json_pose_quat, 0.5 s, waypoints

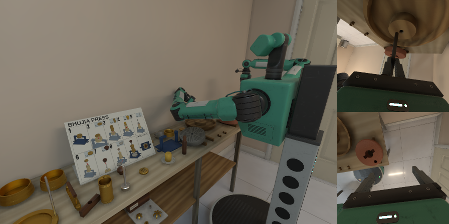R 403 -565 309, 0 0 -100, 0 -100 0, 110. L 597 -158 164, -51 -59 -63, 79 -61 -7, 11. Base. Camera -178 966 550, 68 -67 -30, -70 -71 0
{"right": {"position": [0.403, -0.565, 0.309], "rotation": [0.001, -1.000, 0.000, 0.001], "gripper": 0.110}, "left": {"position": [0.597, -0.158, 0.164], "rotation": [0.161, 0.804, 0.409, -0.401], "gripper": 0.011}, "base": [0.000, 0.000, 0.000]}

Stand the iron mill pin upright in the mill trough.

{"left": {"position": [0.594, -0.176, 0.151], "rotation": [0.202, 0.797, 0.350, -0.449], "gripper": 0.000}}
